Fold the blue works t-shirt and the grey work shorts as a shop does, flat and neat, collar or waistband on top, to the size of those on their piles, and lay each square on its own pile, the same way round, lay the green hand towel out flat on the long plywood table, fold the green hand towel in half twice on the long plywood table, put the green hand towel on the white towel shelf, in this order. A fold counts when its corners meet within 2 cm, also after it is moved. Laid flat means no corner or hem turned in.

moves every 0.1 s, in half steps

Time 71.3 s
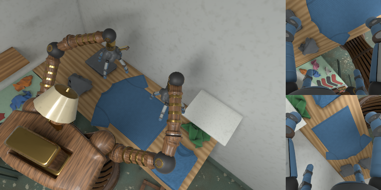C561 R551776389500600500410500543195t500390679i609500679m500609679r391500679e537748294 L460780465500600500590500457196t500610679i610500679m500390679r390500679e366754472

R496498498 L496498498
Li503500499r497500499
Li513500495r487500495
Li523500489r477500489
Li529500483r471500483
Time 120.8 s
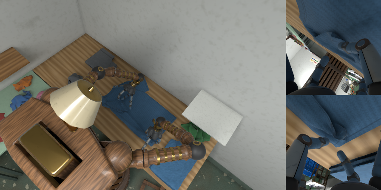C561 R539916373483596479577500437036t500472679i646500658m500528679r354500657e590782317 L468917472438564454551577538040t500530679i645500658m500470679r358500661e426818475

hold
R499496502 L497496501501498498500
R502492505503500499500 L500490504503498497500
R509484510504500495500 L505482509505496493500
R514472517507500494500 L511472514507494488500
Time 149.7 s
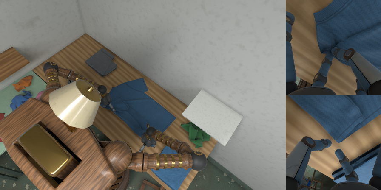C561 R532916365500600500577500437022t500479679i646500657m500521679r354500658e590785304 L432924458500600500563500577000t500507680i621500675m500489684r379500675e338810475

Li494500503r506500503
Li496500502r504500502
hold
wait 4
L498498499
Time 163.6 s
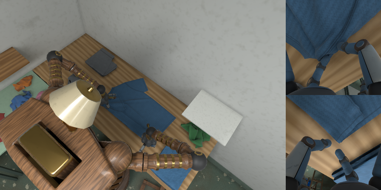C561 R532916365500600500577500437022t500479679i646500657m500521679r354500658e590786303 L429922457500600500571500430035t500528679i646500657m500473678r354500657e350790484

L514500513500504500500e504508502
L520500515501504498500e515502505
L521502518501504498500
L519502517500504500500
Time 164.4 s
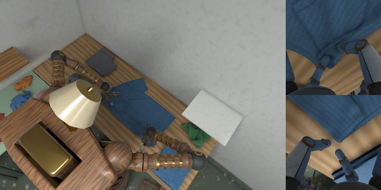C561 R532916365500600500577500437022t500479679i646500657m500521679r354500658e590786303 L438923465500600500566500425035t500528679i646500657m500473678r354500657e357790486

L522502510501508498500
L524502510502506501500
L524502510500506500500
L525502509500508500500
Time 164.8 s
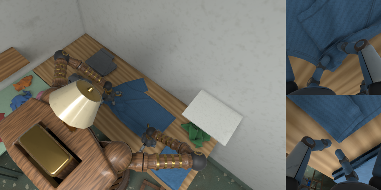C561 R532916365500600500577500437022t500479679i646500657m500521679r354500658e590786303 L443924468500600500562500421035t500528679i646500657m500473678r354500657e362790487

L521500507500506500500
L515500505501504498500
L509500504501504498500
L504500500
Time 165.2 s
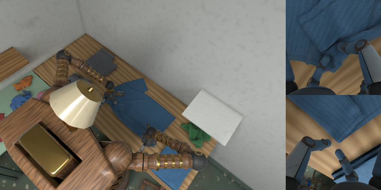C561 R532916365500600500577500437022t500479679i646500657m500521679r354500658e590786303 L447924469500600500558500419035t500528679i646500657m500473678r354500657e366790488

L503500499m500499501
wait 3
Lt500501500
Lm501500500
hold
L496498498
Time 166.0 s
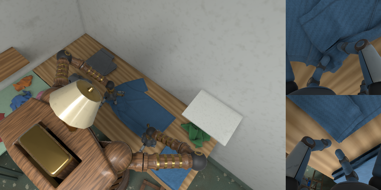C561 R532916365500600500577500437022t500479679i646500657m500521679r354500658e590786303 L447924469500600500558500419036t500528679i646500657m500472679r354500657e366790488

L495498498
L493500495500498500500
L488500493500496500500
L482500492500494500500
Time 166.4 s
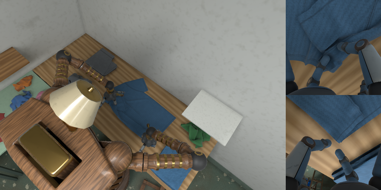C561 R532916365500600500577500437022t500479679i646500657m500521679r354500658e590786303 L446924469500600500559500420036t500528679i646500657m501472679r354500657e365790487

L478500490500494500500
L475500487500494500500
L475498487500494500500
L475498487500492500500
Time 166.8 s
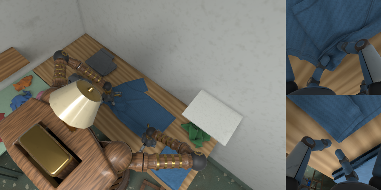C561 R532916365500600500577500437022t500479679i646500657m500521679r354500658e590786303 L441924466500600500563500423036t500528679i646500657m501472679r354500657e360790486

L477498488502492501500
L479500484500494500500m499500500
L478500486500494500500
L476498485500494500500
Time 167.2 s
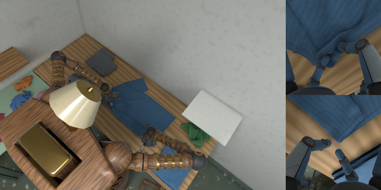C561 R532916365500600500577500437022t500479679i646500657m500521679r354500658e590786303 L436924464500600500567500426037t500528679i646500657m500472679r354500657e355791485

L477498483t500499500
L479500484500498500500
L479500484500496500500
L479498484
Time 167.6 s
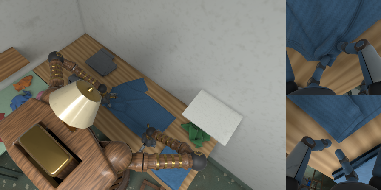C561 R532916365500600500577500437022t500479679i646500657m500521679r354500658e590786303 L431924460501600500570500428036t500527679i646500657m500472679r354500657e351791484

L479498482499496502500
L481500483
L484500486500498500500
L487498490
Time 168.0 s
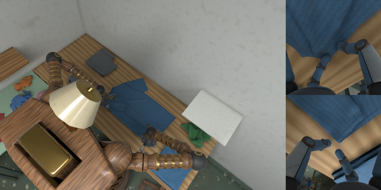C561 R532916365500600500577500437022t500479679i646500657m500521679r354500658e590786303 L427924457500600500571500430036t500527679i646500657m500472679r354500657e348792483

L492498492
L496500494
hold
hold
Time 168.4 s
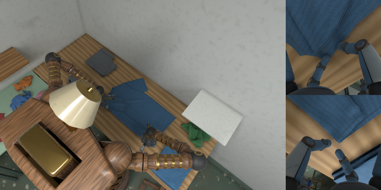C561 R532916365500600500577500437022t500479679i646500657m500521679r354500658e590786303 L426924456500600500571500430036t500527679i646500657m500472679r354500657e347792482

hold
hold
L500490500t500498499m500503498
L500480500t500494497i496500503m500509496r503500503
L500464500t500498499i500500501m500503499r501500500
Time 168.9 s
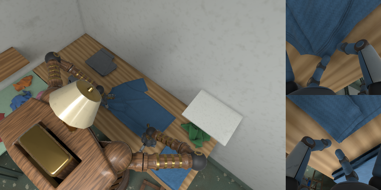C561 R532916365500600500577500437022t500479679i646500657m500521679r354500658e590786303 L427922456500600500571500430030t500525678i645500658m500476677r354500658e346790482

L502450501500498500500t500495498i496500503m500508497r503500502
L507440505500488500500t500491496i494500505m500513493r505500505
L512436512500478500500t500490495i492500506m500515492r506500505
L519444521500472500500t500506504i505500496m500491505r495500496
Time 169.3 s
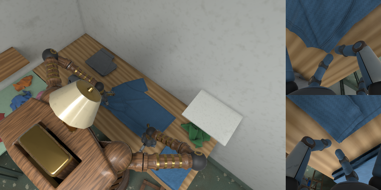C561 R532916365500600500577500437022t500479679i646500657m500521679r354500658e590786303 L428910458500600500577500436007t500516673i639500663m500489671r362500664e345781482

L525456528500466500500r493500494
L530468535500464500500r495500495
L537478540500466500500t500503501r496500496
L541488542500466500500r496500496
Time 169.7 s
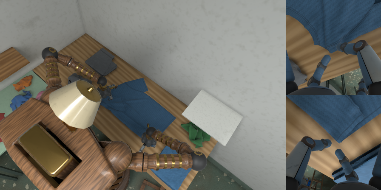C561 R532916365500600500577500437022t500479679i646500657m500521679r354500658e590786303 L435902466500600500591500459031t500525679i646500658m500475679r359500662e346779483

L543494545500466500500r495500496e525522509
L546500549502466501500
L547504551502466501500
L551508553501466498500
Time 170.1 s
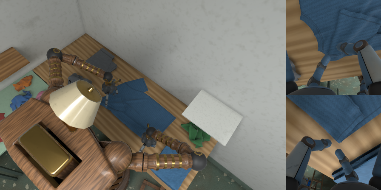C561 R532916365500600500577500437022t500479679i646500657m500521679r354500658e590786303 L445902477499600500599501485032t500526679i646500657m500475679r355500658e353784485

L550510555501466498500
L549510552502466501500
L549508552503466499500
L550510550503466499500
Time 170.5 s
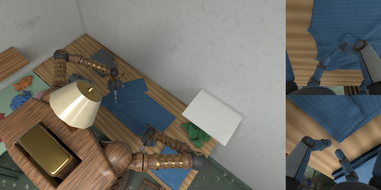C561 R532916365500600500577500437022t500479679i646500657m500521679r354500658e590786303 L456905490500600499599501512032t500526679i646500657m500475679r354500658e362789487

L548510550503466499500
L549508548503466499500
L547508547501466498500
L547506547501466498500
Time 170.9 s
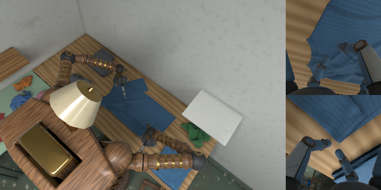C561 R532916365500600500577500437022t500479679i646500657m500521679r354500658e590786303 L467907501500600499592501538032t500526679i646500657m500475679r354500658e373794488

L547506547503466499500
L547508547503464499500
L545506546503466499500
L538504538503472499500
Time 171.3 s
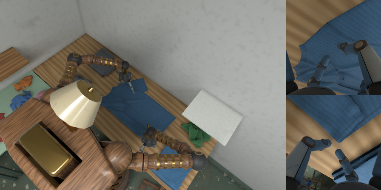C561 R532916365500600500577500437022t500479679i646500657m500521679r354500658e590786303 L478909513500600499579501562032t500526679i646500657m500475679r354500658e385798488

L529504528502478501500
L519500517502486501500
L509498508501492498500
L503498503
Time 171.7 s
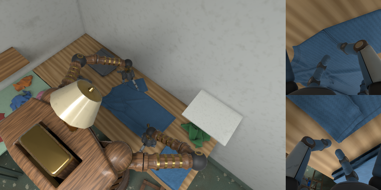C561 R532916365500600500577500437022t500479679i646500657m500521679r354500658e590786303 L483910517500600499570501571032t500526679i646500657m500475679r354500658e391799488

hold
hold
hold
R501500498 L499498497
R502500496 L502498496 B500501500
